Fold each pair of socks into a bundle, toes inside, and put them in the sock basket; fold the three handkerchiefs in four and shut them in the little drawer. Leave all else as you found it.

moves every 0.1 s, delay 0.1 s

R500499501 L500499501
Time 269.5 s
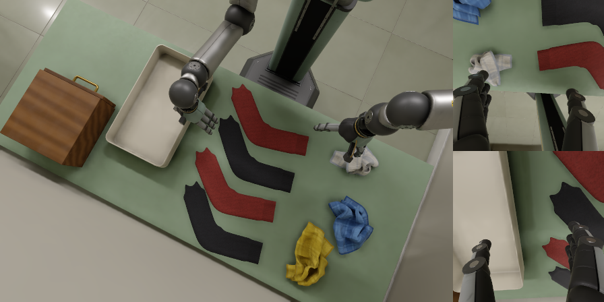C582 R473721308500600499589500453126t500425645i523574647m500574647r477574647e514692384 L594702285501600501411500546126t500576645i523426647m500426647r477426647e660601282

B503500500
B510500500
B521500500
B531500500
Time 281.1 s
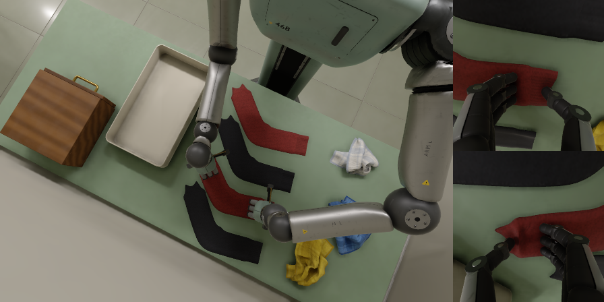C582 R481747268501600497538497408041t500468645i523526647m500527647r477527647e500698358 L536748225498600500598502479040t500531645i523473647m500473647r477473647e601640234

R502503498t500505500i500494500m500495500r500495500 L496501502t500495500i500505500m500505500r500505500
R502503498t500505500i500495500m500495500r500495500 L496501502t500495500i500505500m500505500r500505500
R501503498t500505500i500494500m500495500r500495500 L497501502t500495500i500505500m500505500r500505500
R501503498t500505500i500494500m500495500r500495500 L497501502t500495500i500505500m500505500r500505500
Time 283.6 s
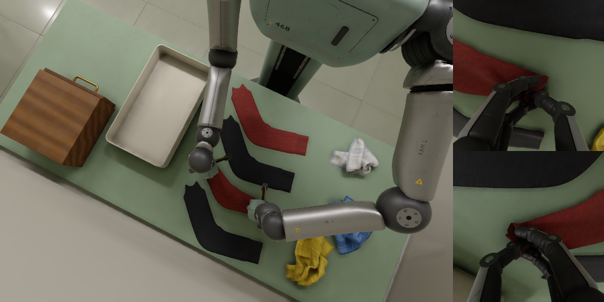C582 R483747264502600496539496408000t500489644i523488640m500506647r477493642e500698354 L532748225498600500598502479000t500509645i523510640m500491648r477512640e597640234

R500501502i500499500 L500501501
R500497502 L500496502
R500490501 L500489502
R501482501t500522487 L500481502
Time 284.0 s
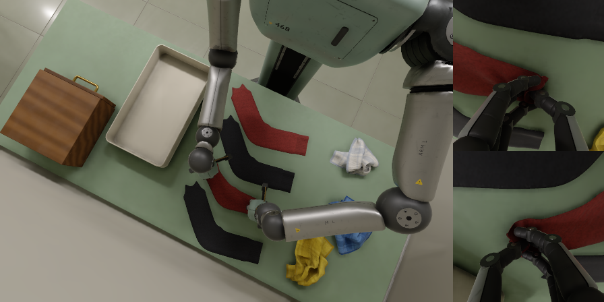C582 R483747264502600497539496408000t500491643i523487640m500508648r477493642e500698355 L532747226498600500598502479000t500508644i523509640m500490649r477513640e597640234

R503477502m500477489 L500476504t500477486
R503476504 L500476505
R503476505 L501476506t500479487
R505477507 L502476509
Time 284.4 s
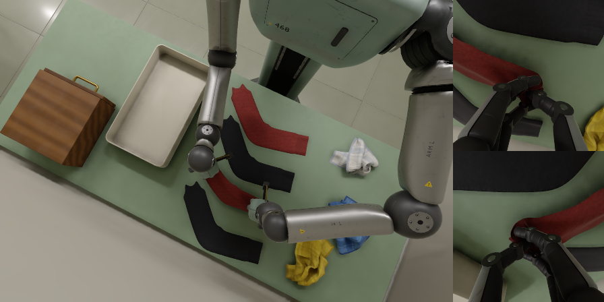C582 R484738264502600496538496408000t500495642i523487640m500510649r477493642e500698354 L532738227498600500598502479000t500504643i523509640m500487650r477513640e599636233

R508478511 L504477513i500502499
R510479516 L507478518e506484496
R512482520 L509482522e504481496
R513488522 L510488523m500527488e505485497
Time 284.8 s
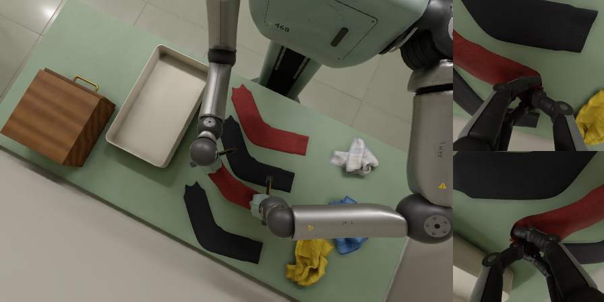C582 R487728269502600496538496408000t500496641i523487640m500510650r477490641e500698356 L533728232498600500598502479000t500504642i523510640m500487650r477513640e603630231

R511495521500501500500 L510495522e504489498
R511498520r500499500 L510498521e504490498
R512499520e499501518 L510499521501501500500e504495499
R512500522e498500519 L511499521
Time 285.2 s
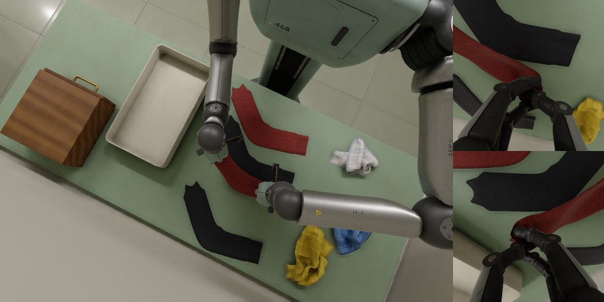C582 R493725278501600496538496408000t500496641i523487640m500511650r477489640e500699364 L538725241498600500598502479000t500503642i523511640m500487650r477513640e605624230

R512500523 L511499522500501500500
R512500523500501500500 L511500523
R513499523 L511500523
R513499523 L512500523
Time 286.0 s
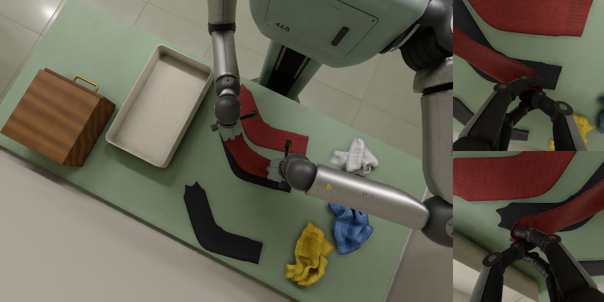C582 R504725297501600496536496407000t500497641i523487640m500511650r477489640e499698384 L548725260498600500597502477000t500503642i523511640m500487650r477513640e609626230

R513499526 L514500525500501500500e499494498
R513499525501501499500 L514500524
R512500523 L512499521
R510500518 L510500517
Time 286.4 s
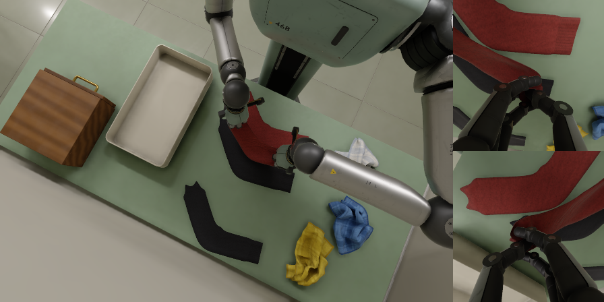C582 R510725308501600496536496407000t500497641i523487640m500511650r477489640e496696395 L554725270498600500597502476000t500503642i523511640m500487650r477513640e608625230

R507499513 L507500512
R504499507 L504499506
R501500503 L501499502
hold
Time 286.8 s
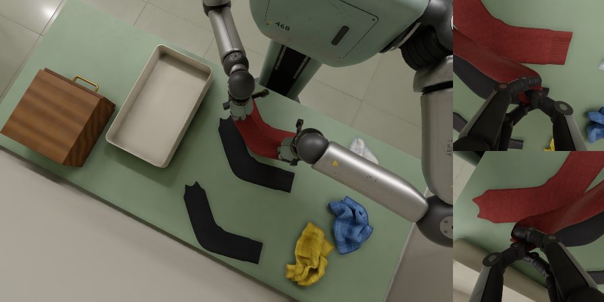C582 R513725313502600496535496407000t500497641i523487640m500511650r477489640e495694400 L557725275498600500597502476000t500503642i523511640m500487650r477513640e608626230

hold
hold
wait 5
R502501504 L502501504
R504503507 L504503508
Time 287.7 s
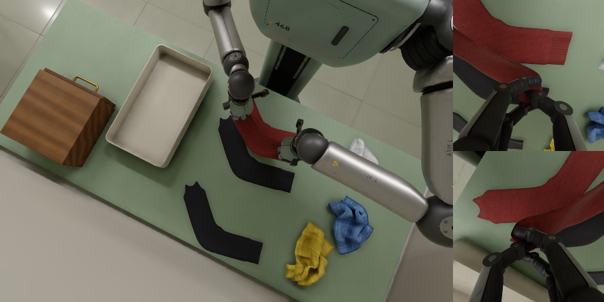C582 R513725314502600497535496407000t500497641i523487640m500511650r477489640e495694400 L557725275498600500597502476000t500503642i523511640m500487650r477513640e608626230

R505505511 L506505511
R506506513 L506506513
R506508514 L507507514
R506510515 L508509514
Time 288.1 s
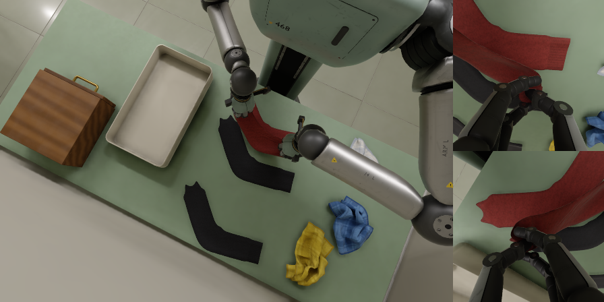C582 R515727317502600497535496407000t500497641i523487640m500511650r477489640e493692404 L559727279498600500597502476000t500503642i523511640m500487650r477513640e607629231

R506510514 L507510514
R506510513 L506510512
R505511512 L507511511
R505511511 L507512510
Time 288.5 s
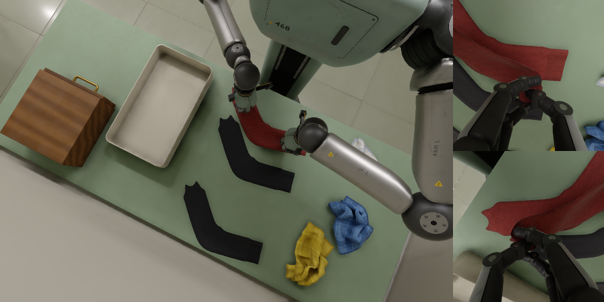C582 R518732323502600497535496407000t500497641i523487640m500511650r477489640e489689410 L562732285498600500597502476000t500503642i523511640m500487650r477513640e606634232

R504512510 L506512509
R503513509 L505513508
R503513509 L505514507e502509502
R502514509 L506515506
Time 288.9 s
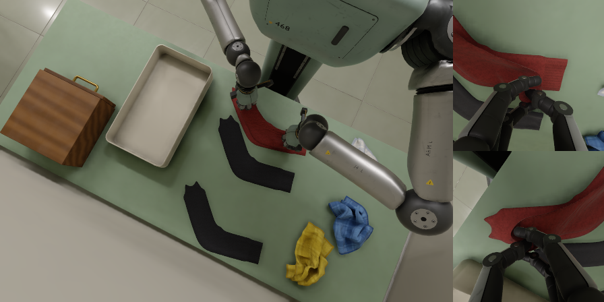C582 R520737327502600497535496407000t500497641i523487640m500511650r477489640e485687413 L565737289498600500597502476000t500503642i523511640m500487650r477513640e607639234

R502514508 L505515505
R501513506 L505514505
R500510505 L504511503
R500508504 L503508502
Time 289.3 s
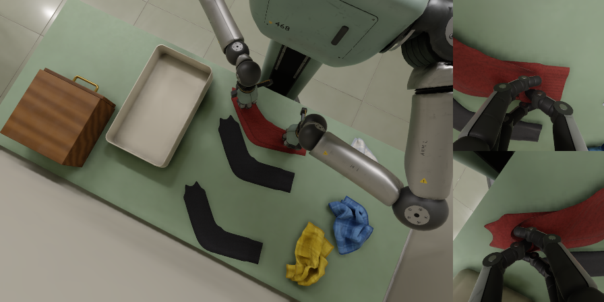C582 R520744330502600497535496407000t500497641i523487640m500511650r477489640e483685415 L567744291498600500597502476000t500503642i523511640m500487650r477513640e609644235

L502504501
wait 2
Rt500516490
R501500501
R500501500t500512492i500504501m500479490r500504501 L500501500t500485491i500497502m500523490r500496502
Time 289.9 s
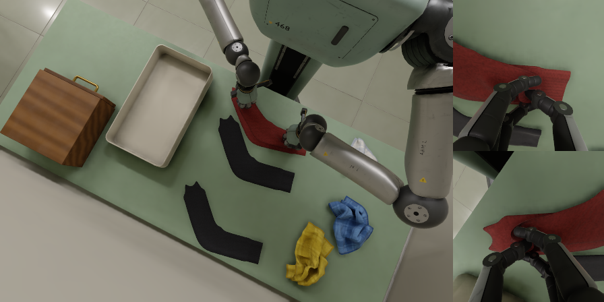C582 R520746331502600497535496407000t500497641i523487640m500511650r477489640e482684416 L568746291498600500597502476000t500503642i523511640m500486650r477513640e610645236

R499502498t500495500i500521506m500497496r500521506 L499502498t500504499i500482506m500505495r500479506
R499502499t500474504i500541507m500513498r500534507 L499502498t500526503i500461507m500484497r500465507
R499501501t500470505i500543505m500519498r500536505 L501502498t500533503i500459504m500479497r500463505
R499500503t500468504i500536501m500519499 L503501499t500534503i500467501m500476498r500470502
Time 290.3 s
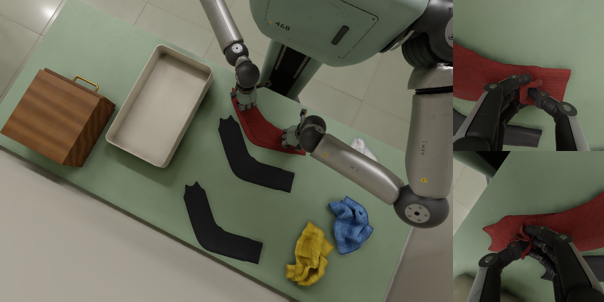C582 R520747331502600497535496407012t500486643i523512646m500516647r477511646e483685415 L567747290498600500597502476015t500514643i523487646m500481647r477490646e610645236

R499499503t500481501i500526499m500520498r500522500 L504500500t500519501i500478499m500482498r500475500
R499500504t500490500i500518498m500516498r500517499 L503500500i500485499m500488498r500481499
R499500504t500497500m500512498r500514499 L503500500t500503500m500496500r500486499
R499500504r500509499 L504499500m500503501r500491499
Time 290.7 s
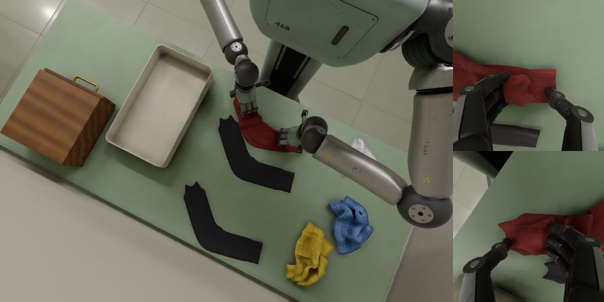C582 R519747332502600497535496407060t500463645i523543645m500540646r477537646e483684417 L569747290498600500597502476060t500537645i523460646m500459645r477462646e612645236

R499500504i500498501m500501500 L504499500i500498500m500506501r500496499
R500499504i500492502m500498500r500502500 L503500500i500503501r500503501
R500499504i500490502m500496501r500499500 L503500500i500506501r500507501
R499500504m500495501r500495501 L504499500i500506501m500502500r500507501
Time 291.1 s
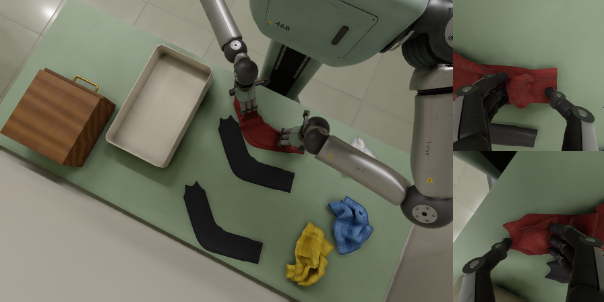C582 R519746333502600496535496407063t500463645i523541646m500543645r477543646e482683418 L570747289498600500597502476057t500537645i523459646m500463646r477458646e614645236

R499500504m500494501r500494501 L504499500
R499500504r500495501 L504500500i500503500r500503500
R499500504r500497500 L503500500
R499500503m500498500 L503500500t500499500i500501500
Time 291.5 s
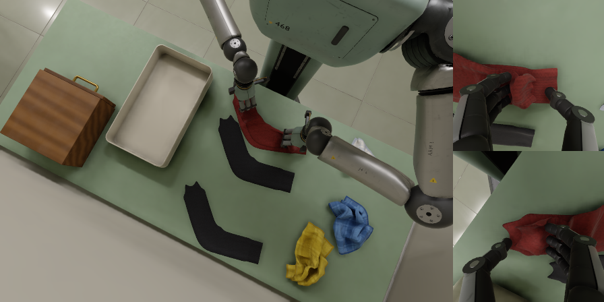C582 R518747335502600497535496407057t500462645i523536647m500537646r477537647e481682419 L572747289498600500597502476056t500538645i523463647m500464646r477464646e616644236

R499500503r500499500 L503500500t500499500
R499499504 L504499500
R499499504 L504499500
R500500503m500498500 L503500500
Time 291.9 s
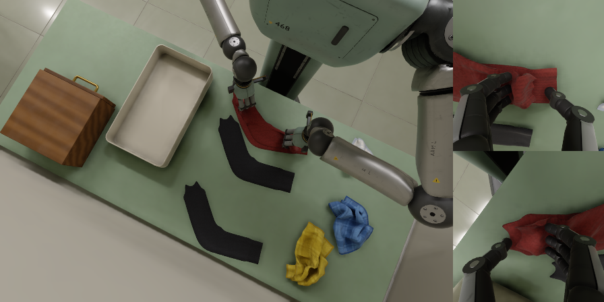C582 R517746336502600497535496407057t500462645i523536647m500537646r477536647e480681420 L573747289498600500597502476055t500537645i523464646m500464646r477464646e618644236

R500500502
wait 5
Rm500498500
L501500500
hold
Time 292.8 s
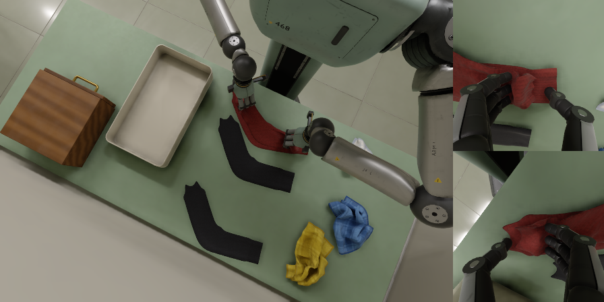C582 R517747336502600497535496407056t500462645i523536647m500536647r477536647e480680421 L573747289498600500597502476055t500537645i523464646m500464646r477464646e619644236

Lt500501500
L500500501
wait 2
R501501500 L500501501
R501502500 L499502501
R501502499 L499502501
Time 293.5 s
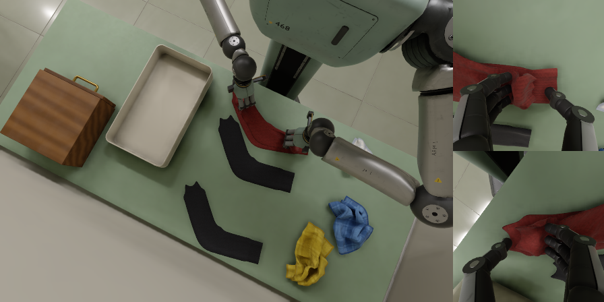C582 R517747336502600497535496407055t500462645i523536647m500535647r477536647e480680421 L573747289498600500597502476055t500537645i523464646m500464646r477464646e619644236

R501503499 L499503501
Rm500500501 L499503501m500499501
Ri500501500
Lt500499500m500498501r500499501
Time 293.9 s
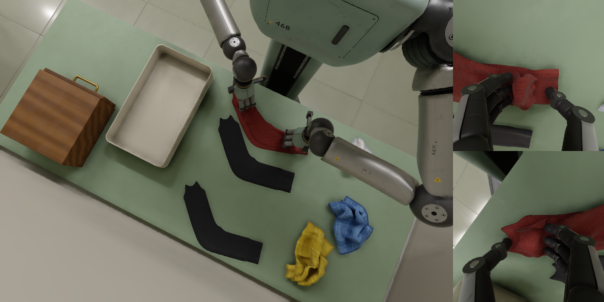C582 R518747336502600496535495407054t500462645i523535647m500534647r477535646e480681420 L573748289498600500597502476054t500538645i523465646m500466646r477465646e619644236

Rm500501500
Rt500501500i500499500m500499500r500500501 Li500498501m500497501r500498501
R501502500t500504500i500496500m500495500r500496500
R501502499t500505500i500495500r500495500 Lm500496501
R501502499t500505500i500495500m500495500r500495500 Li500498501
R501502499t500505500i500495500m500495500r500495500 Li500497501
R501502499t500506500i500495500m500495500r500495500 Lm500496501r500497501
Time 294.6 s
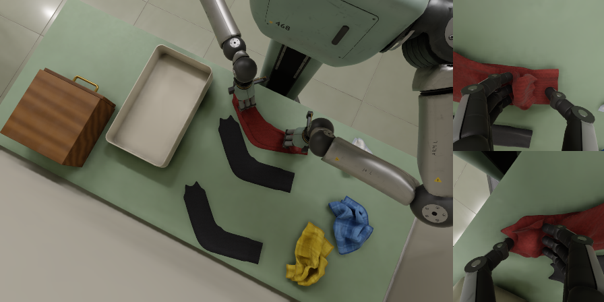C582 R518747335502600496535495407047t500466645i523531646m500530647r477531646e480681419 L573748289498600501597502476055t500538645i523465647m500465647r477465647e619644236

R501502499t500506500i500495500m500495500r500495500 Lr500497500
R501502499t500506499i500495500m500495500r500495500
R501502499t500506499i500495500m500495500r500496500
R501502499t500506499i500496500m500495500r500496500
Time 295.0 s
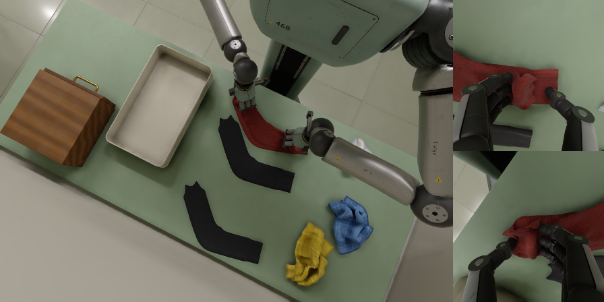C582 R518747333502600496535495407036t500472645i523525646m500525646r477525646e481682418 L573748289498600501597503476055t500538645i523465647m500465647r477464647e619644236

R501502499t500505500i500496500m500495500r500496500
R501502499t500504500i500496500r500496500 Lr500499500
R501502499500500501500t500504500i500496500m500496500r500496500 Lt500499499i500497500m500496500
R501502499t500504500i500496500m500496500
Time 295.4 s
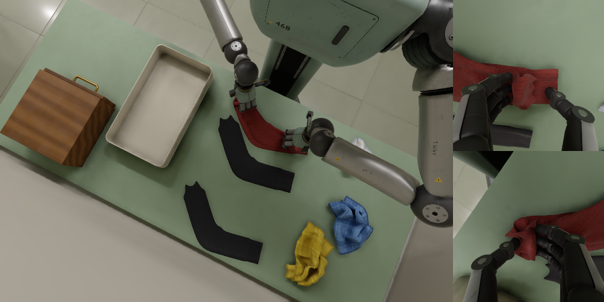C582 R519747332502600496535495407025t500477645i523520646m500520646r477521646e482683417 L573748289498600501597503476055t500537645i523465647m500464647r477464647e619644236

R501502498t500504501i500496501m500496501r500497501
R501501499t500504501i500497501m500496501r500497501
R501501499t500505500i500496501m500496501r500497501
R501502499t500506499i500495500m500495500r500496500 Lt500500501m500498500r500500501
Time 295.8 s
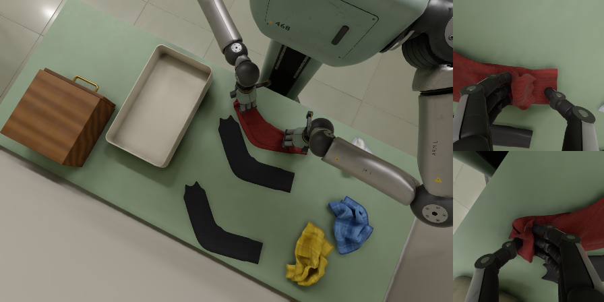C582 R519747331501600495535495407016t500481645i523515646m500515646r477516646e481684415 L573748289498600501597503476055t500536644i523463646m500463646r477463646e619644236

R501502498t500506499m500495500r500496500 Lt500501501
Rt500502499i500499500m500499500r500501500 Li500499501
Rt500512495i500494498m500494498r500495498 Lm500499501
Rt500520490i500490496m500490496r500490497 Lr500500499
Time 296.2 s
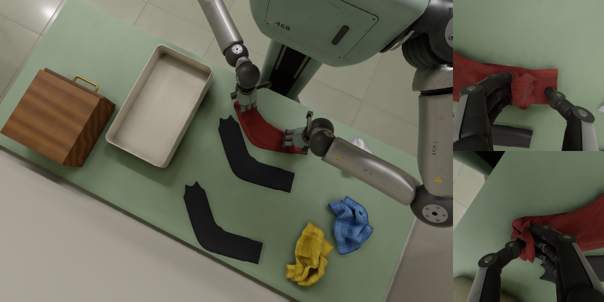C582 R520747330501600496535495407007t500486645i523510646m500511646r477512646e482685414 L573748289497600501597503476056t500537645i523463647m500463646r477464647e619644236

R500502501t500522488i500489495m500488495r500489496 Li500499500
Rt500517491i500492497 Lm500499501
Rt500511495i500498500m500491497r500499500 Lt500501500
Rt500509496i500501501m500491498r500501501 Lr500500501
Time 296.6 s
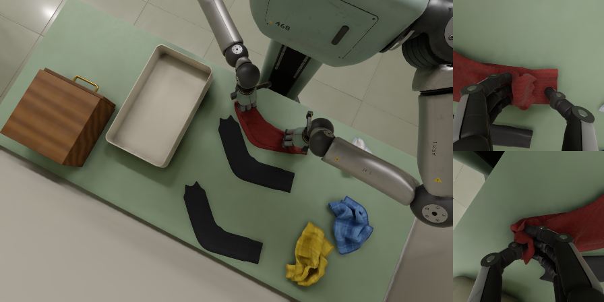C582 R520747330501600496535496407001t500493642i523502643m500511646r477503643e482685414 L573748289498600501597503476055t500537645i523464646m500464647r477464646e619644236

Rt500508497m500492498
Rt500507497r500501501
Rt500506498i500501501m500493498r500501501
Rt500504498i500502501m500494498r500502501 Lm500499500
Rt500504499m500494499
R500501501t500503499 Li500500501
R501498500501500500500t500502499i500502501m500495499r500502501
R502495498501499500500t500499501i500503502m500497500r500504502
R503490496502498501500t500498501i500504502 Lt500501500
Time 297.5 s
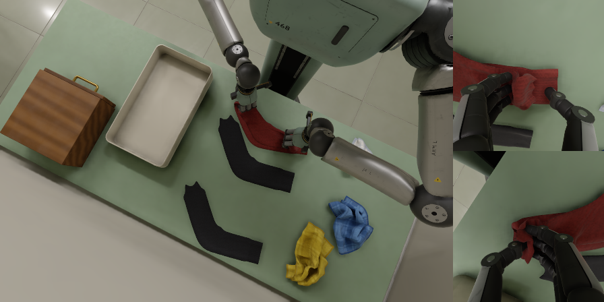C582 R520747330501600497535496406002t500491644i523505645m500511647r477507645e482685414 L573748289498600501597503476055t500537645i523464647m500464646r477464647e619644236

R503487495502498501500 Lt500501501i500499500
R504487493502498501500i500501500
R505488492502498501500
R506488490501497500500
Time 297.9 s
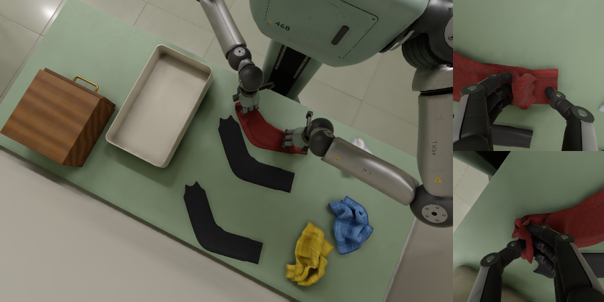C582 R521741327500600499538499408003t500489645i523508646m500510647r477509647e485688411 L573748289498600501597503476055t500537645i523464647m500464646r477464647e619644236

R507489489500496500500
R507490488500495500500 Lt500502500m500500501
R508491487500495500500
R509493486500496500500
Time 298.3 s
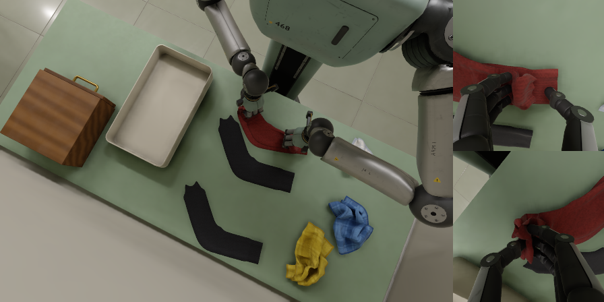C582 R524737322500600500544500410003t500489645i523507646m500510647r477509647e489691405 L573748289498600500597502476055t500537645i523464647m500464647r477464647e619644236

R509495486500496500500
R509497487500495500500
R509499487500495500500
R509502487500496500500 Lt500501499
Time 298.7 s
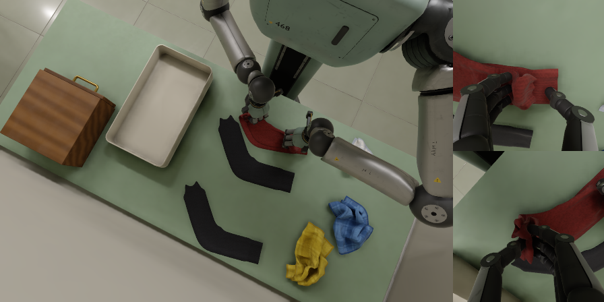C582 R528735315500600500550500414003t500489645i523507646m500510647r477509647e493695397 L573748289498600501597502476056t500538645i523464647m500464647r477464647e619644236

R510503486499495500500
R510504487499495500500
R510506488500496500500 Lt500501500
R509507489500496500500 Lm500499500
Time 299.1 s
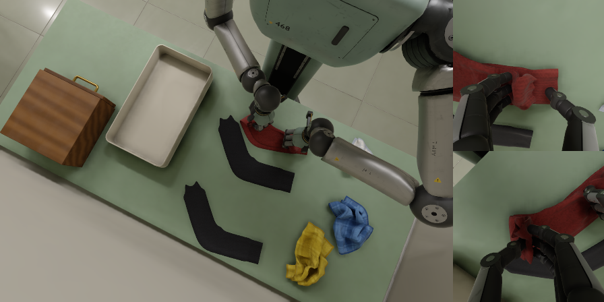C582 R532737309500600500556500417003t500489645i523508646m500510647r477509647e496697391 L573748289497600501597503476056t500538644i523464647m500464647r477464647e619644236

R509507490500496500500 Lr500499500
R508509492500496500500
R506510494499497499500
R504509496499498499500
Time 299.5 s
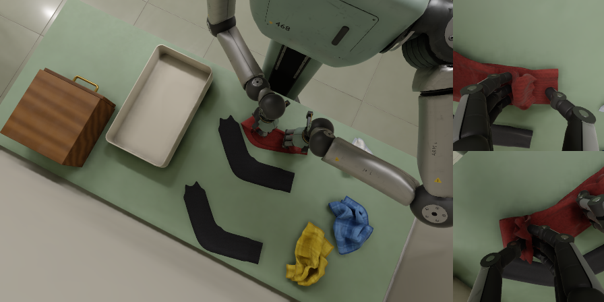C582 R536741304500600500561500421003t500489645i523508646m500510647r477509647e499698385 L573748289497600501597503476056t500538644i523464647m500464647r477464647e619644236

R503507498500499500500 Lt500500501
hold
hold
hold
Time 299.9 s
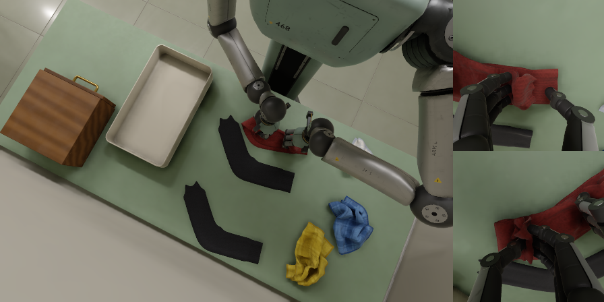C582 R537743303500600500562500422003t500489645i523508646m500510647r477509647e499698384 L573748289497600501597503476056t500538645i523464647m500464647r477464647e619644236

R500500500 Li500500501m500501500
R501500499t500498500i500503500m500501499r500503500
R502500498t500492500i500509500m500507499r500508500
R502500498t500488500i500513500m500512499r500512500
R502501498t500489500i500512501m500511500
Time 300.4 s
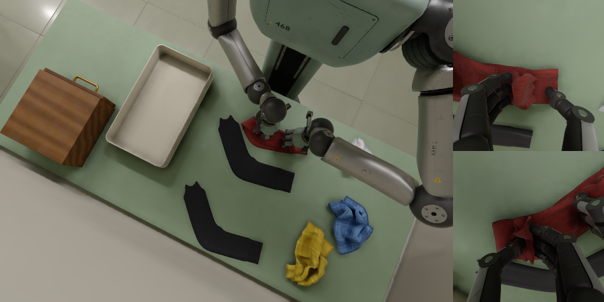C582 R538743303500600500562500422010t500485645i523512646m500513646r477514647e499698383 L573748289498600501597503476056t500538645i523464647m500464646r477464647e619644236

R502501498 Lt500499500
R502500498r500503500 Li500501500
R502500499
R502500499i500501500
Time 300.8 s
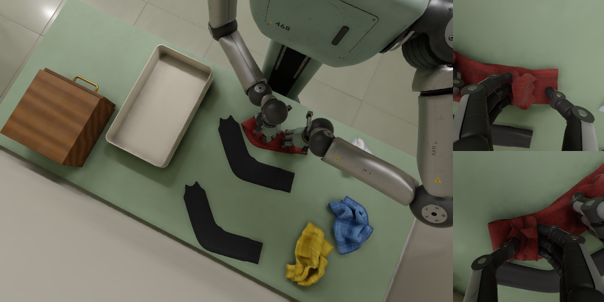C582 R539744301500600500562500422028t500477645i523522647m500522647r477522647e500699382 L573748289498600501597503476055t500537645i523464647m500464646r477464647e619644236

R502500498
R503500497
R504500496 Li500500499
R504500496 Lr500500499
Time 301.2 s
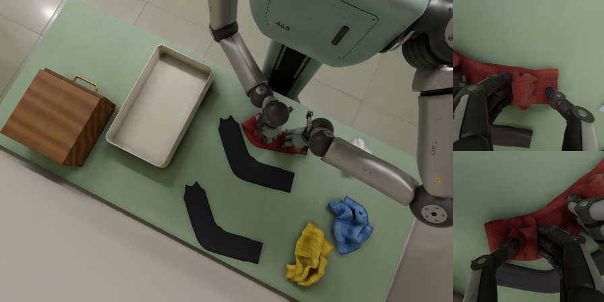C582 R540744300500600500562500421028t500476645i523522647m500522647r477522647e501699380 L573748289498600501597502476055t500537645i523464647m500464646r477464647e619644236

R504499496
R505499495 Li500500501
R504500496 Lm500501501r500500501
R502500498
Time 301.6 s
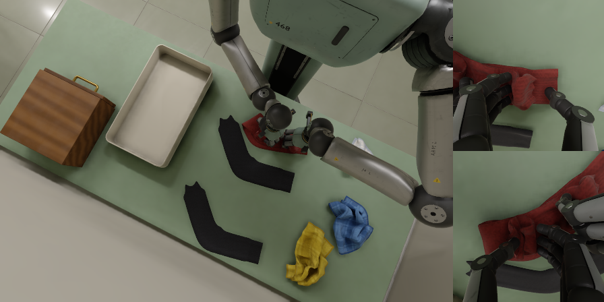C582 R542744298500600500562500421029t500476645i523523647m500522647r477522647e502699378 L573748289498600500597502476055t500537645i523464646m500464646r477464646e618644236

hold
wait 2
Lt500500499
R500499501 Lt500498500i500502500m500502500r500502500
R500495501 L500503501t500495500i500505500m500505500r500505500
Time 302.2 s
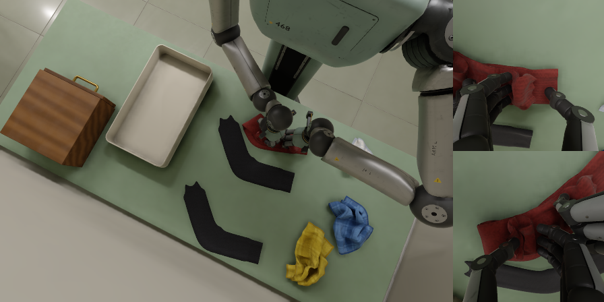C582 R542744297500600500562500421029t500476645i523523647m500522647r477522647e502699377 L573748289497600501597503476055t500537645i523464647m500464647r477464647e619644236

R500489501 L498503501
R499484501 L498503501t500495500i500505500m500505500r500505500
R498481502 L498503501t500495500i500505500m500505500r500505500
R496481503500499500500 L498503501t500495500i500505500m500505500r500505500
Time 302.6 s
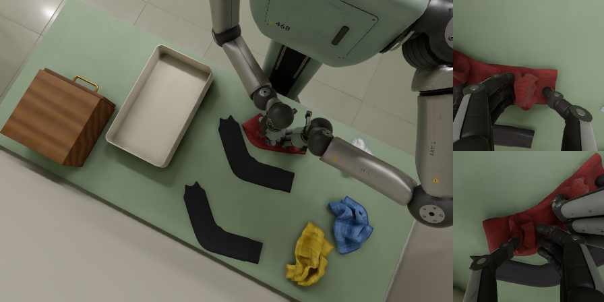C582 R542739297500600500562500422029t500476645i523523647m500522647r477522647e503699377 L572748289497600501597503476047t500533645i523468646m500468647r477469647e618645236

R492483504500498500500 L498503501t500495500i500505500m500505500r500505500
R486485506500497500500 L498503501t500495500i500505500m500505500r500505500
R480486507 L498503502t500495500i500505500m500505500r500505500e492501499
R477488509500498500500 L498503502t500495500i500504500m500504500r500505500e492501499
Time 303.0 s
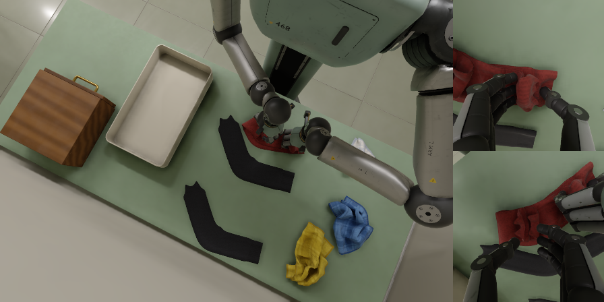C582 R537732299500600500564500423029t500476645i523523647m500522647r477522647e504699379 L570748289497600501597503476036t500528645i523473646m500473646r477474646e616645236

R475491510500497500500 L498503501t500495500i500504500m500504500r500505500
R475493511 L498503501t500495500i500504500m500504500r500505500
R476495512500498501500 L498503502t500495500i500504500m500504500r500504500
R478497512500497501500 L498503502t500495500i500504500m500504500r500504500
